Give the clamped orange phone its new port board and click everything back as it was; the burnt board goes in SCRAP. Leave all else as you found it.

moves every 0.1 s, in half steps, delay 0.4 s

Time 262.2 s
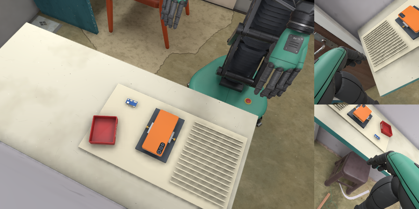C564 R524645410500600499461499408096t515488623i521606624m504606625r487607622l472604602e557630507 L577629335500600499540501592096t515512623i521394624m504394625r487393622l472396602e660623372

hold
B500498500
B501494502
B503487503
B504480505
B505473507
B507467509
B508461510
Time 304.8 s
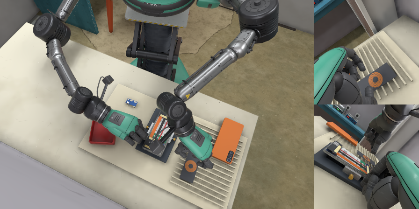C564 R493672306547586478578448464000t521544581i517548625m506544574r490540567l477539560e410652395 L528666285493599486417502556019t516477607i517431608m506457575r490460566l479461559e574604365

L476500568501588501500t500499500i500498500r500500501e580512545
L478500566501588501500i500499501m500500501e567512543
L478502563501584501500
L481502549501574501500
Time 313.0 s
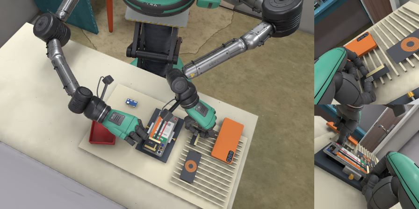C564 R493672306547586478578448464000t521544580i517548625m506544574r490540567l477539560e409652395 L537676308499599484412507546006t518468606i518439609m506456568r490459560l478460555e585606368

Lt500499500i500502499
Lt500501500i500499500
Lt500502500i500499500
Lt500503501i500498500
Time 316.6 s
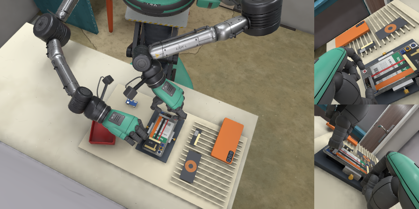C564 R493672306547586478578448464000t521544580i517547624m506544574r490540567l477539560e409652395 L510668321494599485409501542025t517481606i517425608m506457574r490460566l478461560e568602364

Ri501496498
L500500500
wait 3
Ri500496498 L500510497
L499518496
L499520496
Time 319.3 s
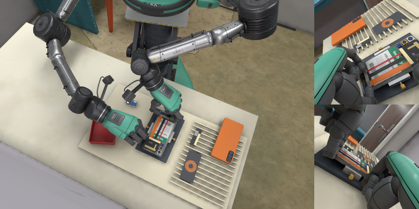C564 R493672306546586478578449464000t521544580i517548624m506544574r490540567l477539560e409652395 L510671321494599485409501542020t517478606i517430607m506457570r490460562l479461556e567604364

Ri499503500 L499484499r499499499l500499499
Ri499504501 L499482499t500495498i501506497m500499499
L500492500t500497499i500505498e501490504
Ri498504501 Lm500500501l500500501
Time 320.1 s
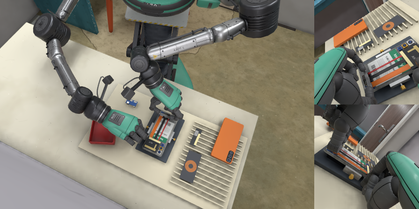C564 R493672306546586478578449464000t521544580i517548625m506544574r490540567l477539560e409652395 L510668320494599485409501542020t517478607i517430608m506455565r490458558l478459553e567602364

Ri498506501 L514496489
L530492479
Ri498506501 L556494463
L574498447501498499500e547502511
L590502438500498497500e552504513
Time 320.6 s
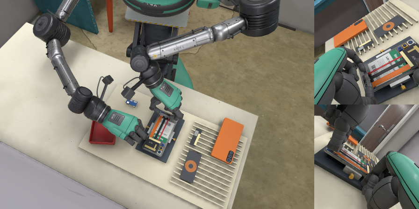C564 R493672306546586478578449464000t521544580i517549625m506544574r490540567l477539560e409652395 L510668320494599485409501542020t517478607i517430608m506456567r490459560l479460555e568602365

Ri498506501 L588506439e549506513
L571522453e535512508
L547536468
L521542485
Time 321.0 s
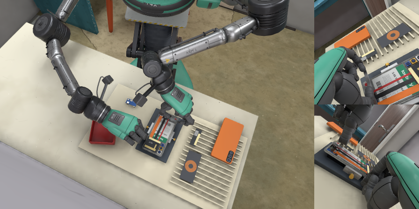C564 R493672306546586478578449464000t521544580i517550625m506544574r490540567l477539560e409652395 L524667311495599486409501542020t517478607i517430608m506456567r490459560l479460555e577602367

Ri498507501 L506532494
L499526499
L499520499
L500512497
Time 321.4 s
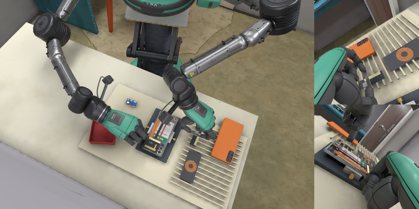C564 R493672306546586478578449464000t521544581i517550625m506544574r490540567l477539560e409652395 L535672304495599486409501542020t517478607i517430608m506456568r490459560l479460555e583605368

L501506499501500499500
hold
hold
hold
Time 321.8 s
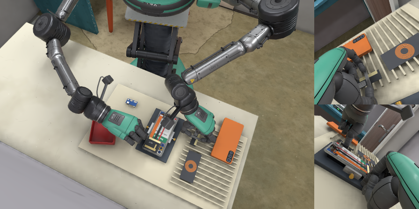C564 R493672306546586478578449464000t521544581i517550625m506544574r490540567l477539560e409652395 L535676304495599485409502542020t517478607i517430608m506456568r490459560l479460555e582607367

Lt500499499i501502499m500500502r500500502l500500501
Lt499502499i500497499m500500505r500500503l500500502
Lt498504500i499494499m500500506r500499504
L500502497t500505500i499494500r500500502l500500502
Lt500503500i499495500r500500502
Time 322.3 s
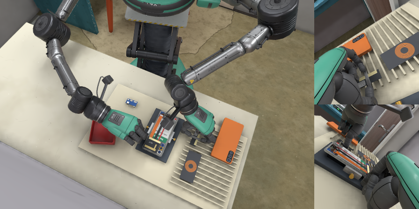C564 R493672306546586478578449464000t521544581i517550625m506544574r490540567l477539560e409652395 L535676304496599486409502542020t517478607i517430608m506456568r490459560l479460555e582607367

Ll500500502
L500498497i500498500
L500494497r500501501
L501488499
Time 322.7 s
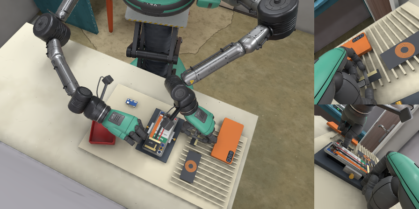C564 R493672306546586478578449464000t521544581i517550625m506544574r490540567l477539560e409652395 L535677304496599486409502542026t516482606i516425607m506457574r490458564l478460557e582607367

L501486499r500501501l501501501
L501486499i500501500
L500486497
L500490497
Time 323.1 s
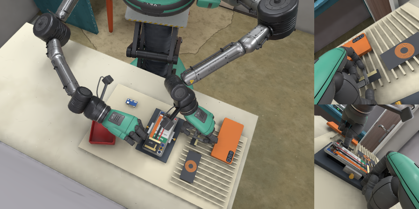C564 R493672306546586478578449464000t521544581i517550625m506544574r490540567l477539560e409652395 L535676304496599486409502542028t516482606i516422607m506456574r490459565l478460559e582606367

hold
Li500501500
Li500501501
hold
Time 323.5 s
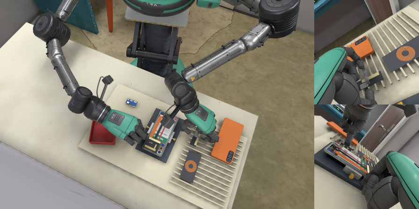C564 R493672306546586478578449464000t521544581i517550625m506544574r490540567l477539560e409652395 L535672304496599486409502542028t516482606i516423607m506456574r490460566l479461560e583605368

hold
hold
L500510497
L500518497499498501500i500500499
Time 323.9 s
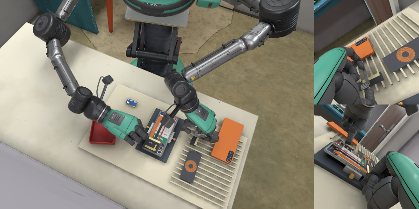C564 R493672306546586478578449464000t521544581i517550625m506544574r490540567l477539560e409652395 L535672304496599486409502542027t516482606i516424608m506456574r490460566l479461560e583605368

L501520499
L501516499
L501512499
L500510497
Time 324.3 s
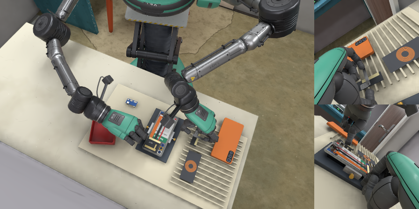C564 R493672306546586478578449464000t521544581i517550625m506544574r490540567l477539560e409652395 L535674304496599485409502541027t516482606i516424608m506456574r490460566l479461560e582606367

L500508497
hold
hold
hold
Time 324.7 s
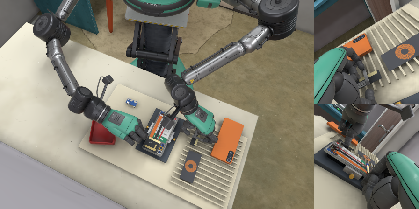C564 R493672306546586478578449464000t521544581i517550625m506544574r490540567l477539560e409652395 L535676304495599485409502541027t516482606i516424607m506456574r490460566l479461560e582607367

Lt501495500i501505500
Ri498507501
Li501505500
Li499500500
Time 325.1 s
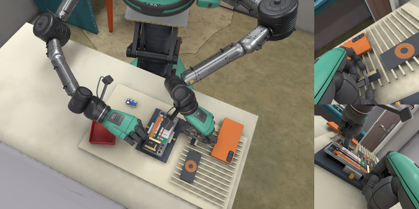C564 R493672306546586478578449464000t521544581i517550625m506544574r490540567l477539560e409652395 L535676304495599485409502541027t516482606i516424607m506456574r490460566l479461560e582607367

Lt500499500
Lt499502500i500502500
Lt499502500m500500498r500500498l500500498
Lm500500497r500500497
